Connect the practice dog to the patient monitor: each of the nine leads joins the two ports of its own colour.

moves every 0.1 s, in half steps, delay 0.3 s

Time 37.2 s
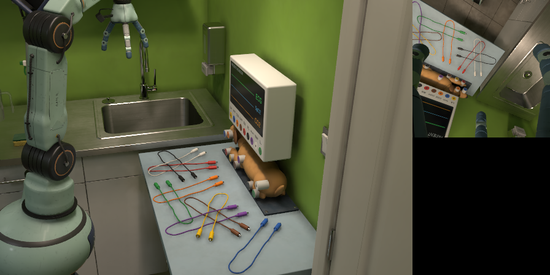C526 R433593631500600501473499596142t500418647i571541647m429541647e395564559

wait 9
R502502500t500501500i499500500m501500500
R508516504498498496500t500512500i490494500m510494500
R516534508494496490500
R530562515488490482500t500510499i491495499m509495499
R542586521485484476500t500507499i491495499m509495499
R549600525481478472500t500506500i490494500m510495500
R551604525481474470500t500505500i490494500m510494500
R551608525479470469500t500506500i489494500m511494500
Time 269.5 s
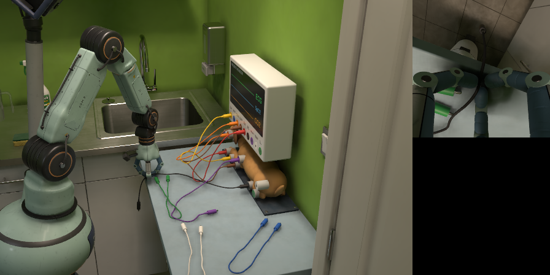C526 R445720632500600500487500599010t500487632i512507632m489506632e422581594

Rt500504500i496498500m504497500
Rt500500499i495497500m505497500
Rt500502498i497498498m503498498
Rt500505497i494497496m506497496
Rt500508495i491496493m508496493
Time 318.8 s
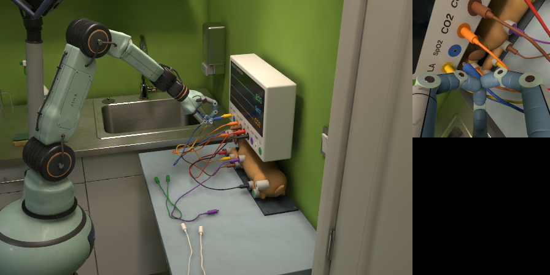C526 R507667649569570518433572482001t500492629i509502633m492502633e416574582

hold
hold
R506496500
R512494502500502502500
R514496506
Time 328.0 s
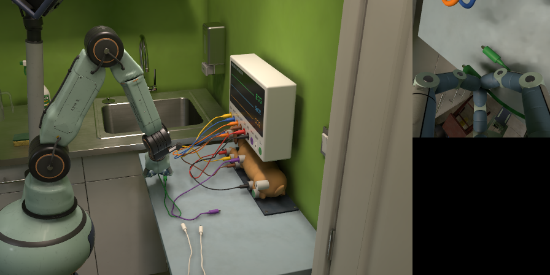C526 R456706620492580559511560421003t500491629i508502632m491503632e428577570

R583446452510558502500t500504498i488496491m512496492
R587446450510560504500t500505498i486495490m513495491
R589444452512562504500t500506497i485494489m515494489
R589444452510562502500i484494488
R587446452510560502500t500506496m516494488
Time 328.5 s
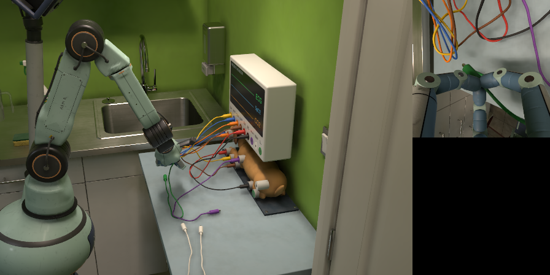C526 R475691610517575564475566429002t500491630i508502633m491503633e418571562

R587446452510562502500i484493487
R589448452510562502500
R587456454510560502500
R579480460510554502500
R565514468510544502500
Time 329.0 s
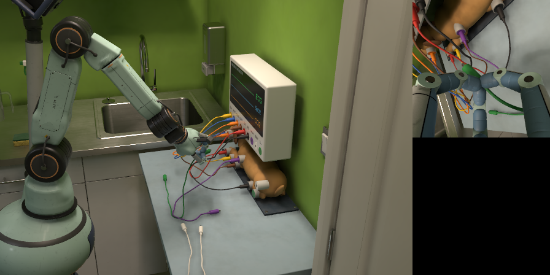C526 R500675596548570552440570462001t500492630i508502633m491503633e410567559

R547554479510532504500
R524590491508516504500
R510612496
R504620498500502498500
R508610500496502498500
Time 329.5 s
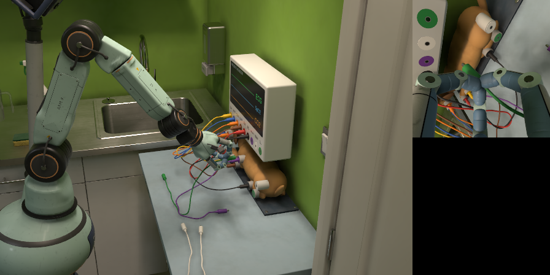C526 R518679587563568537428569496001t500492630i508502633m491503633e417570560

R516594502494504496500
R526568505
R536544509496500498500
R534524509
R526516509
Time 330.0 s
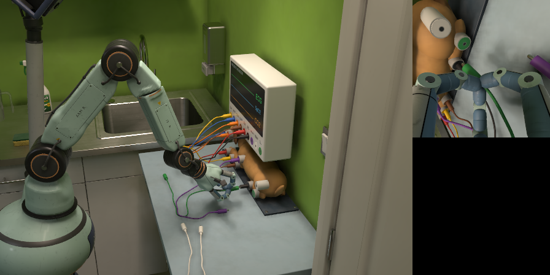C526 R521708587565568534429570497001t500492630i508502633m491502633e441584562

R516508504
hold
hold
hold
hold
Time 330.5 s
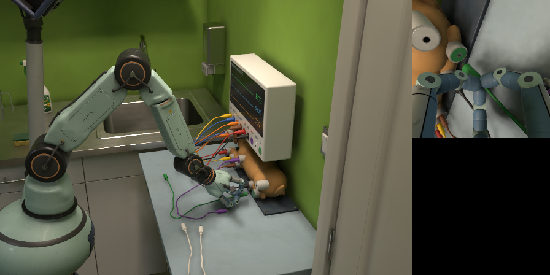C526 R528713589565568533429570495001t500492630i508502633m491502633e449592564

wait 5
R504496498500504504500
R510494494500506508500
R514496496498504508500
R514498498498504508500
R512502504
R510504508
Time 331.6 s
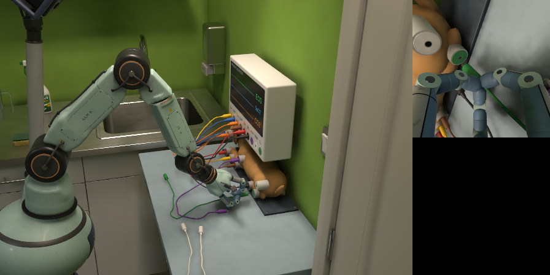C526 R529713588564570531427568497001t500492630i508502633m491502633e448591564

R510502506
R512498502
R518498502m515493488
R524500505
R530500509i483493487
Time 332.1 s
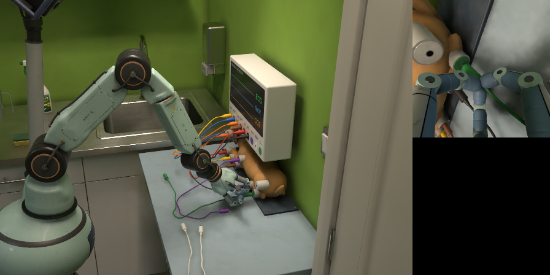C526 R532713589562573530424566498001t500492630i508502633m491503633e449592565

R532500509
R534500509
Rt500504498
R524504507
R516504504
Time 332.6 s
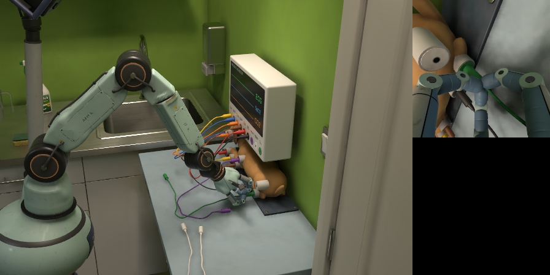C526 R534712589562573529424565497001t500494628i509504633m491505632e450593565

R508504502
R500504500
hold
hold
R504502502
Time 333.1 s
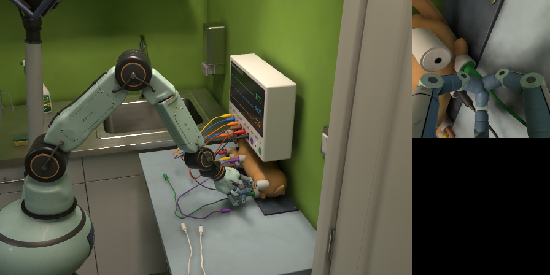C526 R534712589562573530425566498001t500495629i508505633m491506632e450593565

hold
Rm515492488
Rt500501499i489496491m510495492
R502502500t500493502i501502497m499501497
R500502500t500487504i508507499m492506500
R496502500t500486504i510508500m490507500
R492500498t500488503
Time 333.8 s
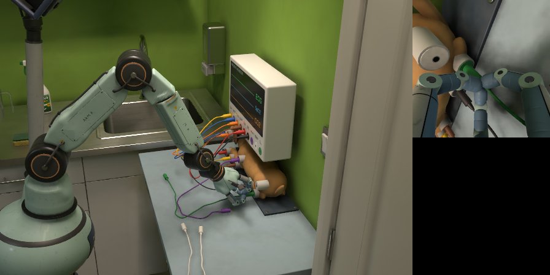C526 R534713589562573530425566498001t500493629i508503633m491504633e450592565

R490498498t500495501m496502500
R482488496t500500499i501501500
R474478493t500502500
R468458491500500498500
R466440491500500496500
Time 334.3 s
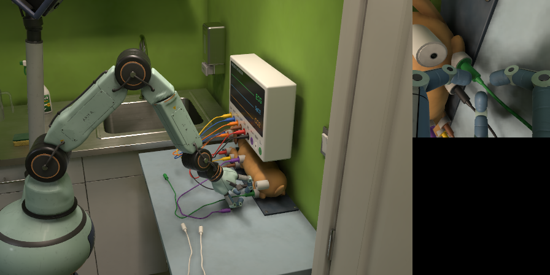C526 R532712589562572530425566498027t500478633i518511633m482510632e449592565

R472420493500500492500
R480404496502500488500
R488396496502500484500
R492398494500498482500
R486424486494496486500
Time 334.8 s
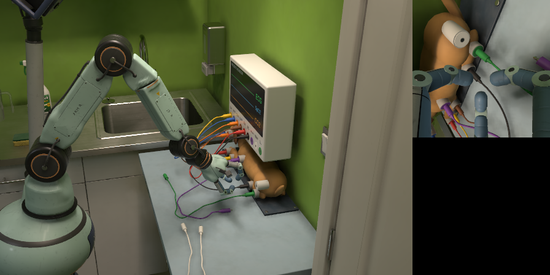C526 R524696587566569530428569498025t500480633i518511633m482510632e437581563

R477462473488494492500
R465512459482490500500
R455552447478486507500
R449574443478484513500
R449582443480486518500
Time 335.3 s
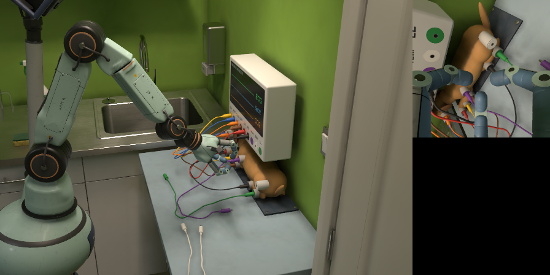C526 R520677582573562529437577491025t500480633i518511633m482510632e419571560

R459584455484488518500
R471580467488492516500
R482564482494496514500
R494544494498498510500
R498522498
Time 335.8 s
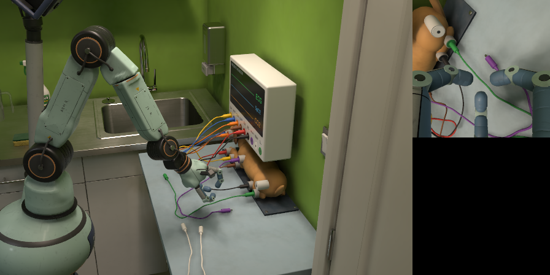C526 R507698568560576525430565470025t500480633i518511633m482510632e425573556

R500506500
hold
hold
R508502506
R518504512500498500500
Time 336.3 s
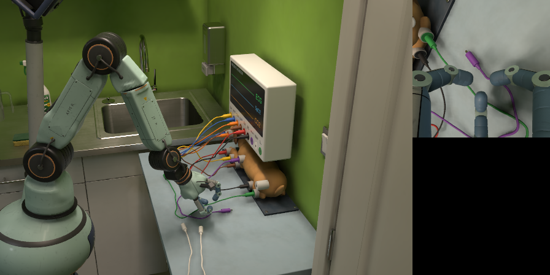C526 R505706566555580525427560468025t500480633i518511633m482510632e433578555

R530510521500496500500
R537518525500496500500
R533528523500496500500
R526536519
R514536508500498500500
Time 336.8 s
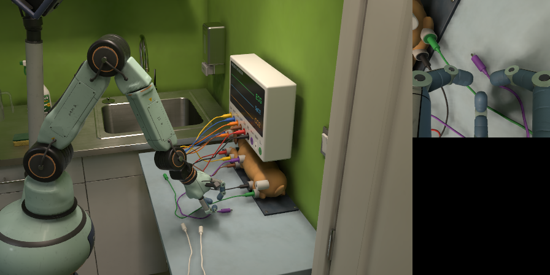C526 R510708569555580526428560466025t500480633i518511633m482510632e435579556

R506532502t500505500i496497500m504498500
R500522500
R498514500t500505500i496497500m504498500
R498508500t500504500i496498500m504498500
Rt500501500i495499500m504499501
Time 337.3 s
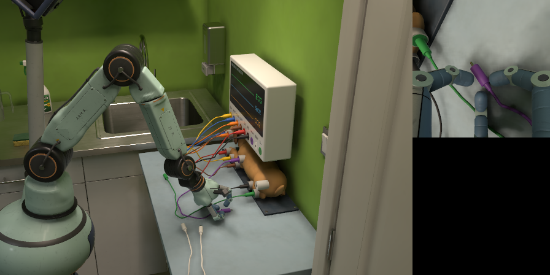C526 R515717573554580527428560465021t500482633i516510633m483509632e444586557

Rt500499500i497500500m504499501
Ri500501500m505499500
Rm505499500
R500506500i499501500m501501500
R500504500t500502499i496500499m503500498
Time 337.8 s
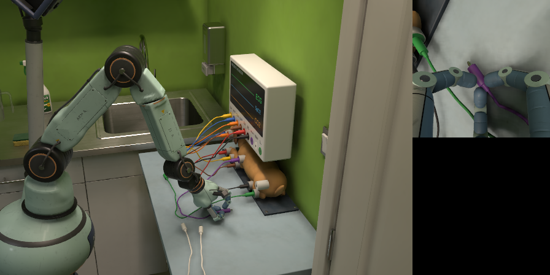C526 R515718572554580527428560465012t500485632i513506633m488505633e445587557

R500500500t500504498i494499497m504499496
R500490500
R500478500m504499497
R500468500i496498498m504499498
R500464500t500501500
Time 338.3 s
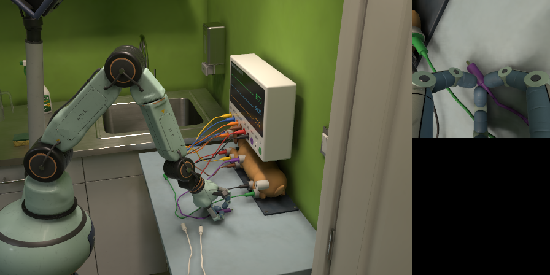C526 R514717572554580526428560465009t500486631i512506632m490504632e445587558

R500468500
R500478500i496499498
R500490500t500502499
Rm504498498
hold
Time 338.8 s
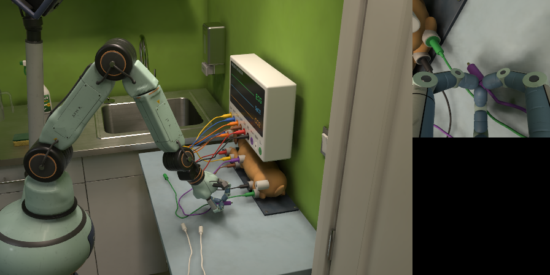C526 R514709573554580527428560465006t500487631i510505631m491504632e439582557

Rt500501500m505498498
hold
Ri495498498
R500498500t500502499i494497497m506498496
R500486500t500505497i490495493m510495492
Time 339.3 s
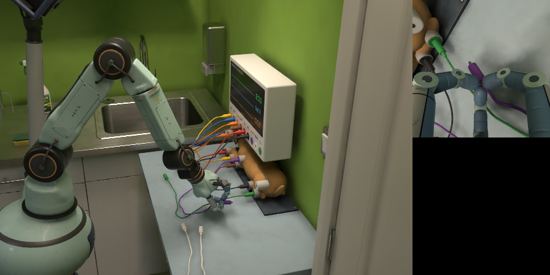C526 R514708573554580527428560465005t500489631i510505632m491504632e438582557

R500468500500500498500t500508495i487493490m514494489
R500438502500500494500i486494490m514494489
R500414506502502490500
R500400520508506488500
R501394536516508488500t500506497
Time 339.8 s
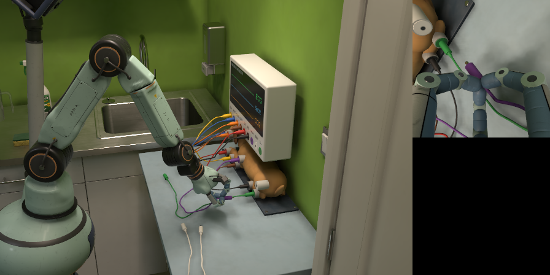C526 R515703573555579527429561465002t500492629i510503632m492502632e436580557

R505400554526512491500
R508408568536514497500
R510420578540514503500
R510440578540514509500
R516470568534512513500
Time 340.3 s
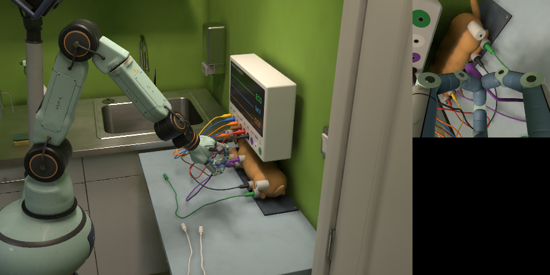C526 R515675582564569533433572481002t500492629i509503632m492503632e416569559

R525498555526508515500
R535516537516504510500
R542522521
R534518511
R522512507
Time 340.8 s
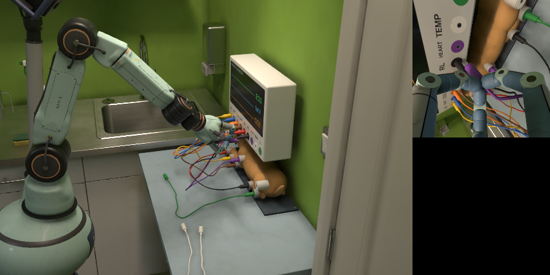C526 R520666601562564546425566509002t500492629i509503632m492503633e414569561

R510504502
R504502500
hold
hold
R502498500502502496500
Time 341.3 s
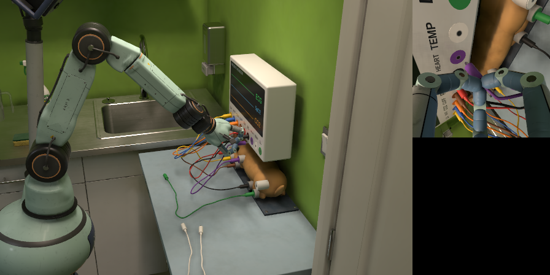C526 R527669604562563547425565510002t500492629i509503632m492503633e422572563

R508494498504504490500
R510494498504504490500
R512498500502502492500
R512502506
R512502508502500498500
R510502506
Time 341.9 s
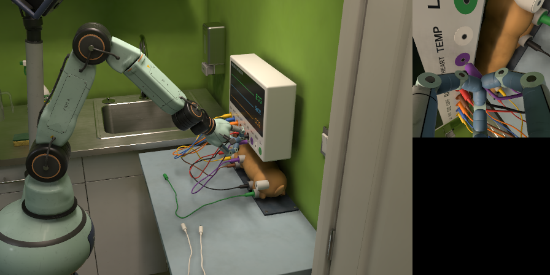C526 R528668603566559547429569513002t500492629i509503632m492503633e423573563

R512500502
R518498502i486493489m515493489
R524498505
R530498507
R530502509
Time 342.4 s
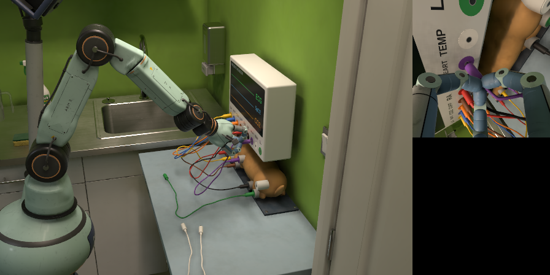C526 R531669605567557547430570514001t500493629i509504632m492503633e425574563

R534504511
R534504511
R526504509
R516504506
R508504504
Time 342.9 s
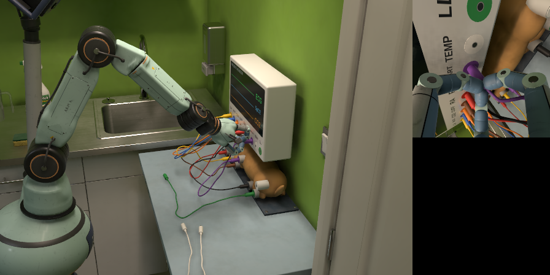C526 R533668605567557547430570514002t500495628i510506631m491506631e427575564

R502504502
R502504502
hold
hold
R504502502t500505498
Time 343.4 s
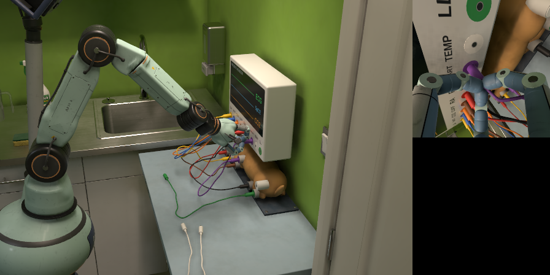C526 R533668605567557547430570514001t500494628i509505632m492504632e426574563

R502502502t500501500i491496493m509496493
R500502502t500493502i501502497m499502497
R498502500t500487504i508506500m491506500
R494500498t500487504i509507501m490507501
R488496496t500489504m491506502
R480486496t500496501i503502501m496503501
R470476491498500500500m499501500
